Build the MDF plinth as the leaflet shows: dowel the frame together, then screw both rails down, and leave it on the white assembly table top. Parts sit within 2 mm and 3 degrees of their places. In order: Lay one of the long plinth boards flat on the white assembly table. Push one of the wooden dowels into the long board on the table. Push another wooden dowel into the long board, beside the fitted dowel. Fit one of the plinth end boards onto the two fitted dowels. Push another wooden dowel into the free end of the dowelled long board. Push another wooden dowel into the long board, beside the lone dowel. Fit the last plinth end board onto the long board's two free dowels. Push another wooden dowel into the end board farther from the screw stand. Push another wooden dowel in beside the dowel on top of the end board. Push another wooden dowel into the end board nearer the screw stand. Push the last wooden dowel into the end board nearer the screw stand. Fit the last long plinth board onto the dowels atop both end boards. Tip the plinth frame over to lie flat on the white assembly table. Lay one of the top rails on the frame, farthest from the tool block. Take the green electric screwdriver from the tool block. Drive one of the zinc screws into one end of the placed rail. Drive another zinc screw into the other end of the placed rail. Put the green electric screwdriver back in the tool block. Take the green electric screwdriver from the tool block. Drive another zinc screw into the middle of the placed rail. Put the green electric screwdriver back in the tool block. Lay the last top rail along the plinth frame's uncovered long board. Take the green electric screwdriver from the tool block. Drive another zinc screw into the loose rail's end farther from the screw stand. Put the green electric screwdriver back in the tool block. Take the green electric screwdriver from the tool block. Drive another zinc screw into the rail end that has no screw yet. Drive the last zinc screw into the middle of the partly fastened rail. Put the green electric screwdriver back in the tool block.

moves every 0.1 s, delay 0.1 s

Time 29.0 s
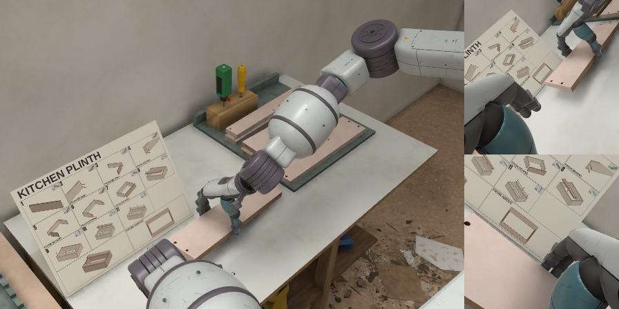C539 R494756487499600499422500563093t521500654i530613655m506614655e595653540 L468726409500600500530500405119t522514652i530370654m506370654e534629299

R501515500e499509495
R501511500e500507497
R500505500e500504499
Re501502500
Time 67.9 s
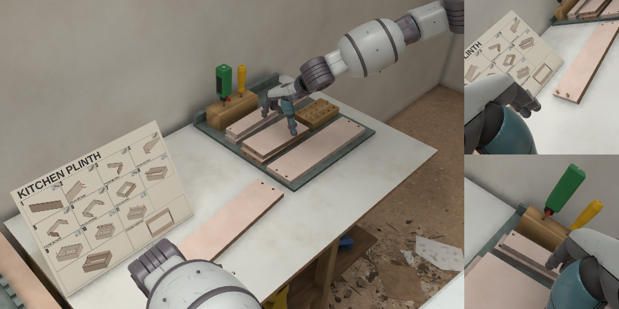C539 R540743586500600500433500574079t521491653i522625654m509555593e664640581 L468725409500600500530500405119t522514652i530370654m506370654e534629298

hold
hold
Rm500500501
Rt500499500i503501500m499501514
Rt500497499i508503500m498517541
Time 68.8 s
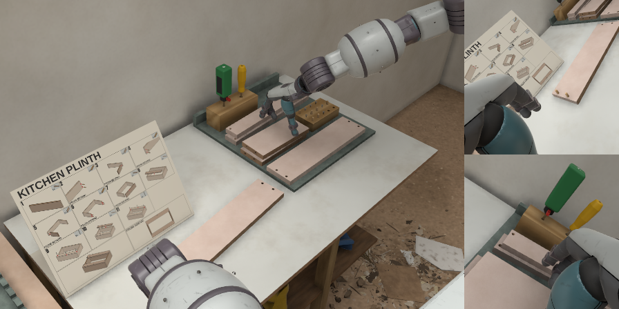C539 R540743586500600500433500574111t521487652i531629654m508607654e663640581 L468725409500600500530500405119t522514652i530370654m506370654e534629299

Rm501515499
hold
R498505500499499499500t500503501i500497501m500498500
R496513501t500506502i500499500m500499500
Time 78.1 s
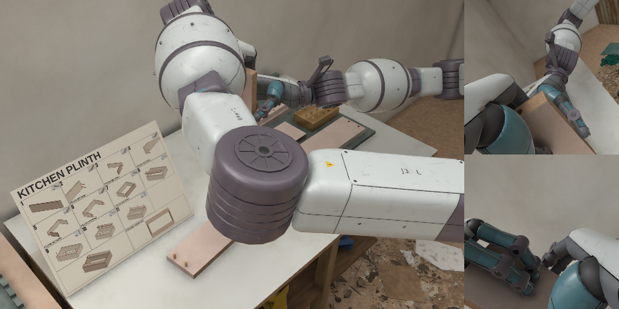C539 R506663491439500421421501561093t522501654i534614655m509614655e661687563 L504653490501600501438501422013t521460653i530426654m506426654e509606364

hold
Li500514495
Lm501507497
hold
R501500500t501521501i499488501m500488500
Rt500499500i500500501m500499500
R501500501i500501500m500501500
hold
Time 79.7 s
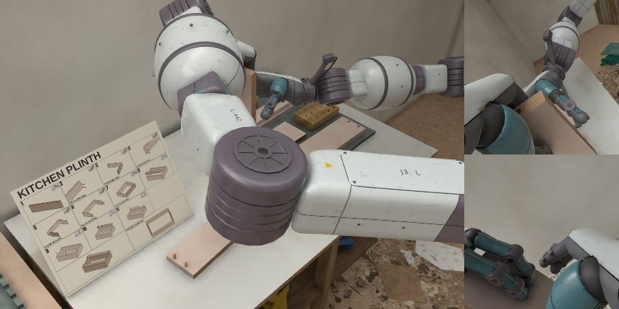C539 R509663495439501421421501561114t522490653i534624655m509625655e665686565 L503653490501600501438502422013t521459653i530427654m506426654e509606364

R518512519507497500500 L498503497
R507519502513496500500i500501499 L492511492
R497523489517495500500 L485522485
R494523486519495499500 L479531479
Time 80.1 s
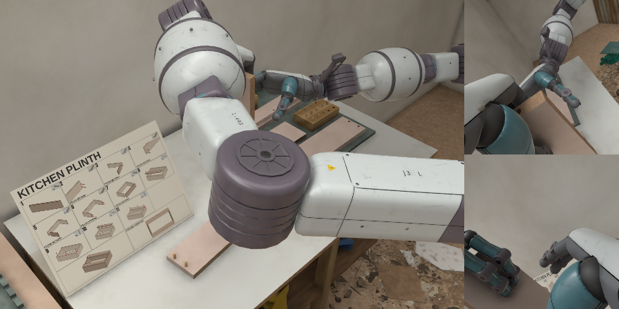C539 R516670500442512419418492557113t522492653i534624654m509625655e673678571 L502656488501600501437501422013t521459653i530427654m506426654e509608362

R494521488519495499500 L477535476e501516485
R496519490519495499500 L478535477e501514486
R498518492519495499500 L479535478e501515488
R498520493518495499500 L480539479499501500500e501518490
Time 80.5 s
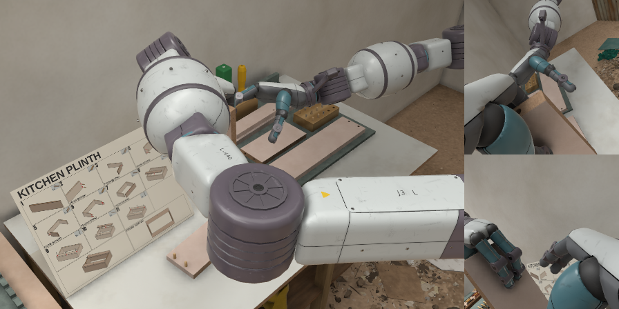C539 R513680495449535422414478547113t522492653i534624654m509625655e667667575 L491672478501600501438502422013t521459653i530427654m506426654e509615356

R496518493518494499500 L478536479e501517492
R495520493518494499500 L477537479499502501500e501517494
R495520494519494499500e477465504 L477538479e501517496
R496522494519494499500e476465502 L477537479e501517497
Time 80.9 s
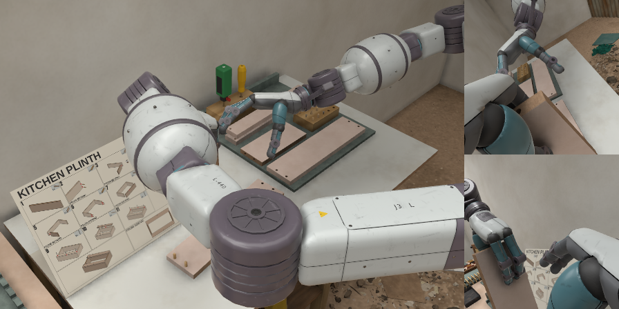C539 R512690492455556430411469532113t522492653i534624654m509625655e659655577 L482689469501600500436501423013t521459653i530427654m506426654e509623353

R497521494518494499500 L477536480e501517498
R497523494518494499500 L478538481e501517500
R496524495518494499500 L482539484e501517502
R496524495518494499500 L485537488e500517503
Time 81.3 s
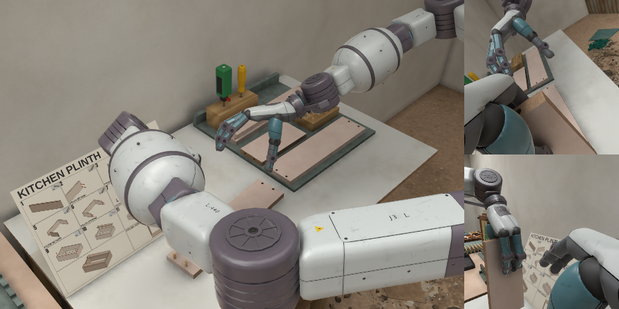C539 R510701490462574444408463515113t522492653i534624654m509625655e649643577 L472706461501600500436501423013t521459653i530427654m506426654e510631352

R497526494519494499500 L491532493e500514504
R498528494519494499500 L497524497
R498524494518494500500 L499510501
R499526494518494499500 L501504500
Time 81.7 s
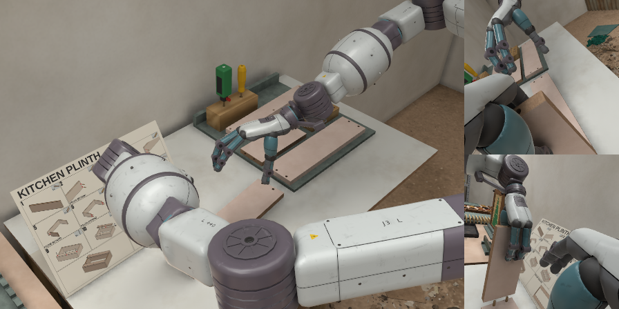C539 R509713489467587464407463496113t522492653i534624654m509625655e638634575 L468718458501600500436501423013t521459653i530427654m506426654e510637354

R500527494518495499500 L502502500
R499524494517495499500
R499520495514496499500
R499513497511497500500e482489490
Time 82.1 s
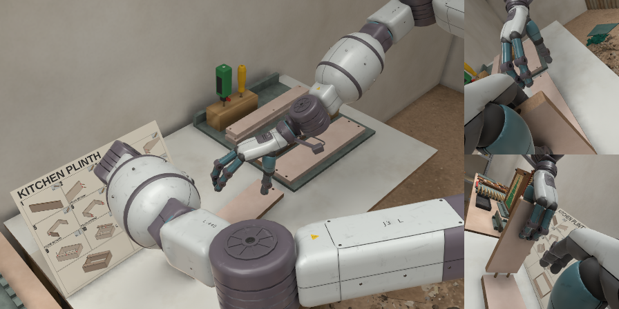C539 R509725488470594484408467479113t522492653i534624654m509625655e627629570 L468719458500600500436500423013t521459653i530427654m506426654e510638354

R500507498507498500500
hold
hold
hold
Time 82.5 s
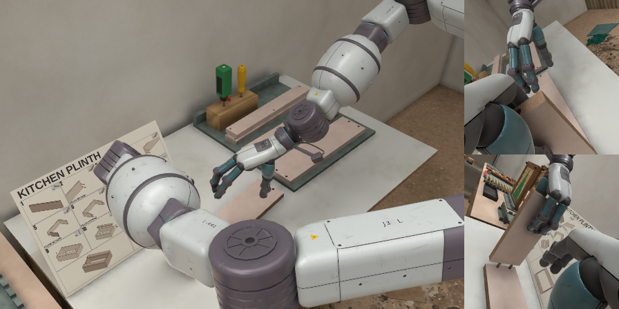C539 R509727487471595491408470474113t522492653i534624654m509625655e621626567 L468719458500600500436500423013t521459653i530427654m506426654e510638354

hold
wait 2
L500498500
hold
L500498500
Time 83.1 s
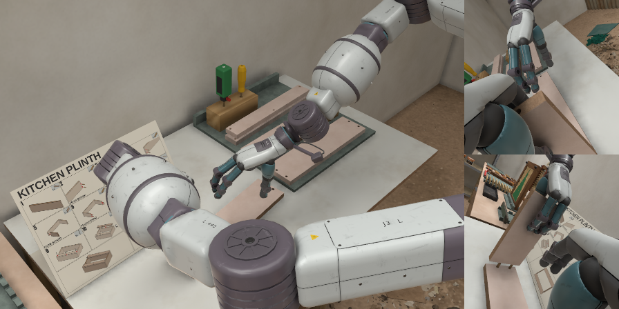C539 R509727487471595491408470474113t522492653i534624654m509625655e621626567 L468719458500600500436500423013t521459653i530427654m506426654e510638354

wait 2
L500501500
L499503501
L499504501
L500503501
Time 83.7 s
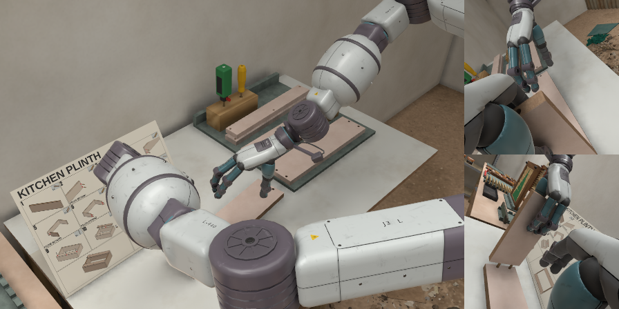C539 R509727487471595491408470474113t522492653i534624654m509625655e621626567 L468720458500600500436500423013t521459653i530427654m506426654e510639354

L500503500
L500504499
L500505499
L500505500
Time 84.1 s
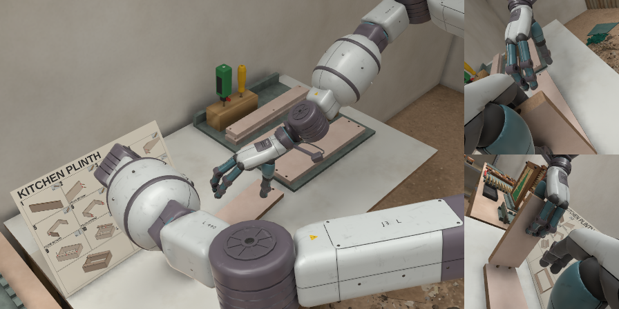C539 R509727487471595491408470474113t522492653i534624654m509625655e621626567 L468722458500600500436500423012t522459653i530427654m506426654e510640355

hold
hold
hold
L499507500501501500500t502475491i499516494m500509497
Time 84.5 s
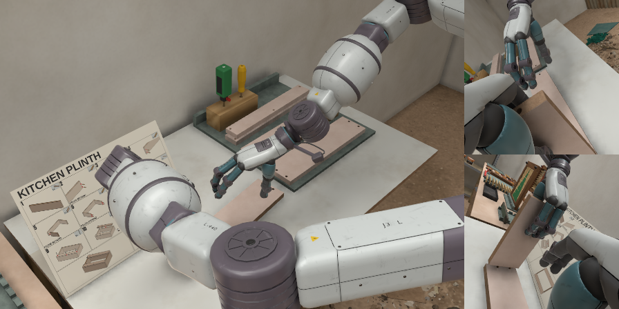C539 R509727487471595491408470474113t522492653i534624654m509625655e621626567 L468723458500600500436500423012t522459653i530427654m506426654e510640355

L500510499t504463484i499524490m500513494
L500513499t504462483i499525489
L499514500t504461483i499526489m501514494
L499516500e500503504
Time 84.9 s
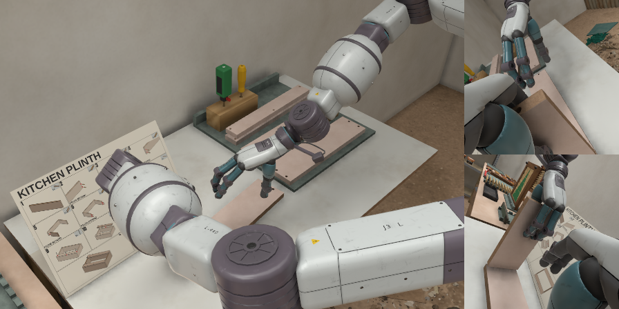C539 R509727487471595491408469474113t522492653i534624654m509625655e621626567 L468725458500600502435501424011t522459652i530427654m506427654e510642355

L499518500499500499500
L500519500
L500522500
L500524499499500500500
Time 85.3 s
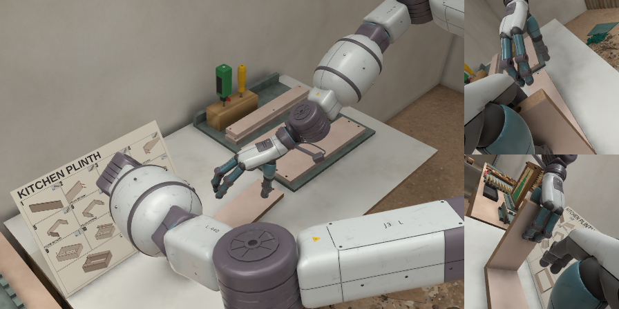C539 R510727487471595491408470474113t522492653i534624654m509625655e622626567 L468726458500600502435501424011t522459652i530428654m507427654e510642356

L500525499
L500519500
hold
hold
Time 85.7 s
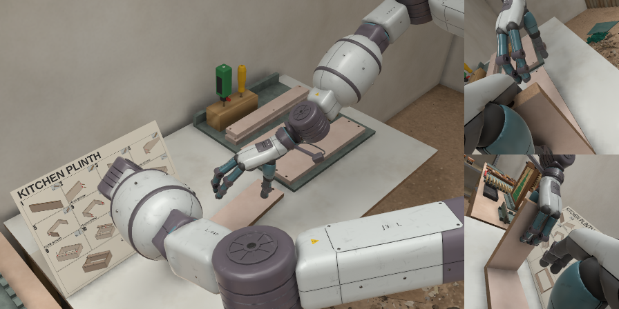C539 R509727487471595491408470474113t522492653i534624654m509625655e621626567 L469729458500600501436501423011t521459652i530428654m507427654e511643356

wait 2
Rt500499500i498501500m500492499
Rt499497500i494503500m498465492
Rt499496499i491504499m498438466
Rt500496499i492503499m500441448
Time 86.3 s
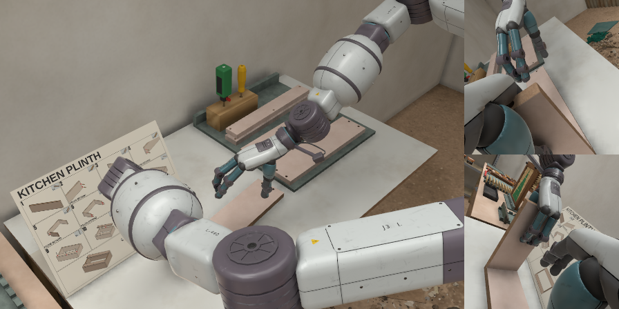C539 R509727487471595491408470474109t522490653i532626654m508613653e622626567 L469729458500600501436501423011t521459652i530428654m507427654e511643356

Ri497501499m498465453
Rm500488470
Ri496502499
Rm501500494
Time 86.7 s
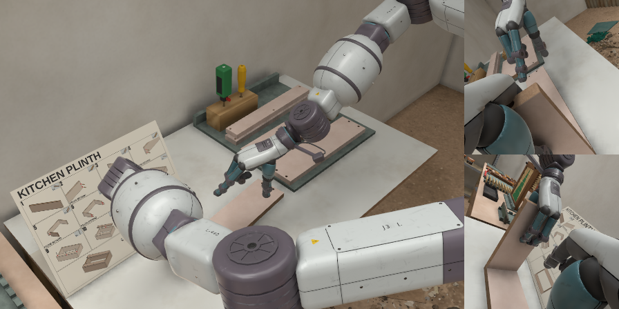C539 R509727487471595491408469474083t521487652i525626654m507555599e622626567 L469729458500600501436501423011t521459652i530428654m507427654e511643356

Rt500504501i497500500 Lt505463484i499524489m500512494
R498494502t500508501i499494501 L500513499t502481494i500512496m500506498
R499482504500501499500t500510501i500490501 L500510499501501500500t501500500i501500500m500501500
R505480517500504499500t500511500i500490500 L500505500t501501500i501499500m500499500
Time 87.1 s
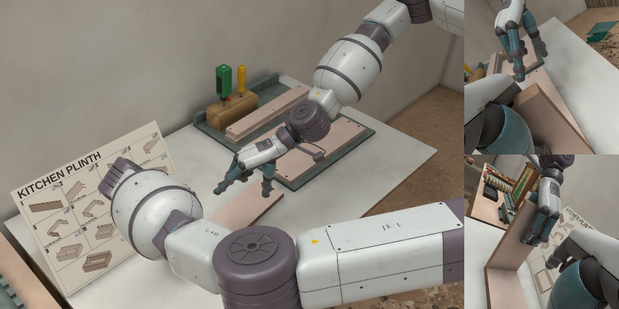C539 R509726487471595491408469474079t522490653i522625654m508555593e622625567 L469729458500600501436501424012t520459652i527428654m506427653e511643356

R514488533500507498500t500511500i500490500e523480513 L500498500i500499500m500499500
R521497544500508497500t500511500i500490500e530484516 L500483500499500500500t500500499m500499500
R523500548500507497500t500511500i500489500e533489515 L501467501t500501500i501499500m500499500e499481495
R524504548500506497500t500510497i500489494e534493514 L501457500t500504500i501495500m500495500e499477494
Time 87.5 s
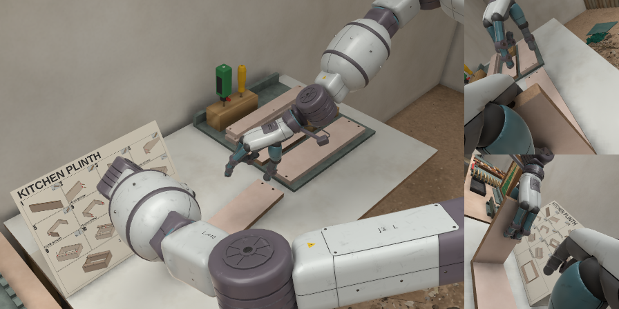C539 R515720500473596494406472483059t522504653i522611655m508555593e631617572 L468727458500600502435501424016t521462653i529425654m506425654e510642354

R524507547500506497500t501511490i501489488e533495513 L501453499t500509500i501489500m500490500e499478493
R524510547500507497500t502511484i502490484e532497512 L500454499t500512500i500488500m500488500e499479494
R522510547500506497500t502509483i503491486 L499456500t500511500i500488500m500488500e499480495
R522508547500506498500t501507489i502491492e536505511 L499463501t500508500i500491500m500491500e500484497
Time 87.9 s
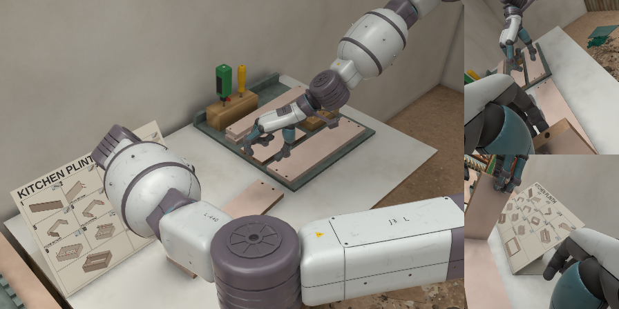C539 R526722521475597496403475492036t523519645i523596643m508555593e646615578 L469706458499600502435501424033t521470653i530416654m506416654e510632351

R524509547500506498500t500508495i501491497e538509510 L501475500e500490499
R524509547500506497500t500509498i501491499e538509509 L501486500
R523509547501506497500t500508499i501490500e538510508
R524509547501506498500t500506500i501495500e536510506
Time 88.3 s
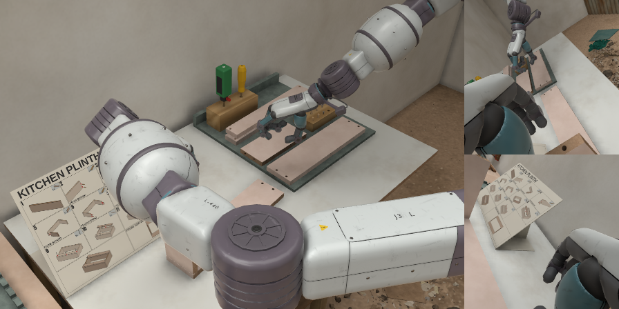C539 R536725541478598498402478501021t524529634i525585635m508555593e663617582 L469693458499600502435501424049t521477653i530407654m506408654e510627350

R524508546500506498500t500506500i500495500e536508505
R524506547500506498500t500507500i500497500e534507503
R525506547500506498500t501501498i501493497m500500498e533506502
R526505546500506498500t500497500i500499500m500500499e533507501
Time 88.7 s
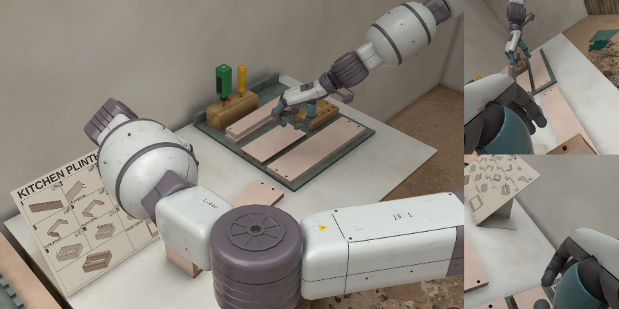C539 R547728561481598500402481509009t524537633i526578635m508555593e679621584 L468693458500600502435501424050t521477653i530407654m506407654e510627350

R527505545500506497500t500499500e532508500
R526502545500506497500t500502501m500500501e531507499
R526501546500506498500t500504500e528505498
R527502545500506498500t500506498i501494498m500500499e526505497
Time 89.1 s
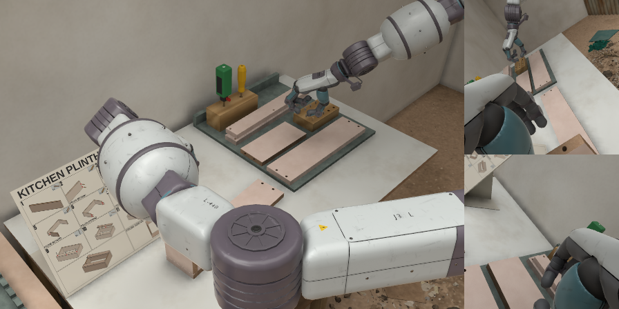C539 R559729581484599502403484518008t524537633i526576635m508555592e693624583 L469693458500600502435501424050t521477653i530407654m506407654e510627350

R527503546501506498500t501512495i502488494m500499496e522501497
R526504547501506498500t500501500i500499500m500500501e517502498
R525506546500507498500i499505502m500500502e515504498
R524508546500507498500
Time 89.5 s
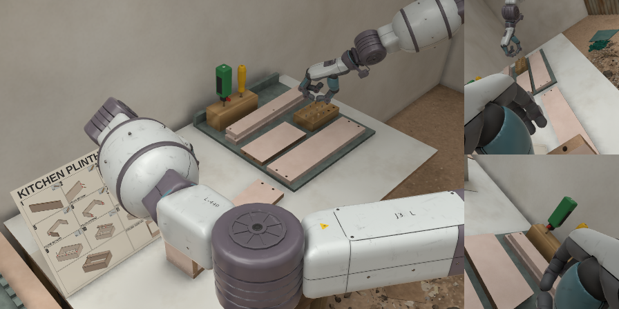C539 R571730601487599503405487527000t525546630i528568632m509554590e703625582 L469693458500600502435501424050t521477653i530407654m506407654e510627350

R522507547501506498500e509504498
R523513546501507497500e504508499
R522517545500508497500
R518522539501508497500
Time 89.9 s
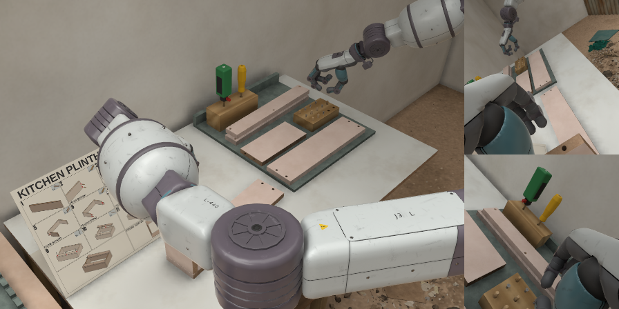C539 R582734621491599504407490536004t524540633i526576635m509554593e706627581 L469694458500600502435501424050t521477653i530407654m506407654e510627350

R513531530501508497500
R508532518501506498500
R503525508
R500514501
